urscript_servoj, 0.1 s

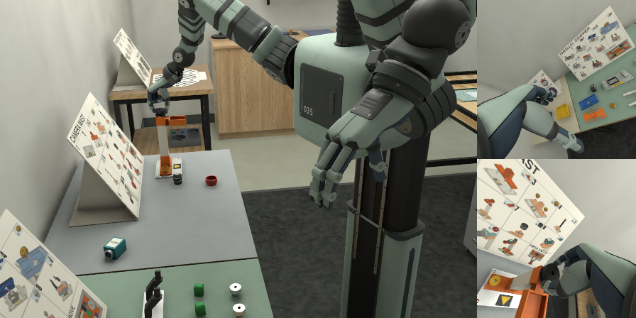R joints 138 33 -76 106 -45 10 -8, 274 -644 217, 0 1 -100, 68 -73 -1, 17, tips 12 18 104, 13 59 105, 5 37 57, -8 34 51. L joints 154 -10 -77 113 -72 -22 -13, 397 397 442, 0 0 -100, -100 0 0, 81, tips 13 10 103, 18 -89 104, 3 -89 105, -11 -90 102. Torso joints 821. Base. Camera 750 774 710, -43 -80 -42, -87 49 -3
servoj([2.4031, 0.5751, -1.3343, 1.8453, -0.7845, 0.1665, -0.1450]) # right
rq_move(201) # right
set_thumb([0.012, 0.018, 0.104]) # right
set_index([0.013, 0.059, 0.105]) # right
set_middle([0.005, 0.037, 0.057]) # right
set_ring([-0.008, 0.034, 0.051]) # right
servoj([2.6917, -0.1822, -1.3515, 1.9770, -1.2642, -0.3781, -0.2298]) # left
rq_move(0) # left
set_thumb([0.013, 0.010, 0.103]) # left
set_index([0.018, -0.089, 0.104]) # left
set_middle([0.003, -0.089, 0.105]) # left
set_ring([-0.011, -0.090, 0.102]) # left
set_torso([0.821])
set_base([0.000, 0.000, 0.0000])

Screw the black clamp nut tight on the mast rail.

servoj([2.3187, 0.4122, -1.2034, 1.9200, -0.4274, 0.1566, 0.4200]) # right
rq_move(247) # right
set_thumb([0.014, 0.029, 0.102]) # right
set_index([0.014, 0.049, 0.103]) # right
set_middle([0.005, 0.037, 0.055]) # right
set_ring([-0.008, 0.034, 0.049]) # right
servoj([2.6936, -0.1856, -1.3524, 1.9798, -1.2653, -0.3797, -0.2296]) # left
set_base([0.000, 0.000, -0.0001])
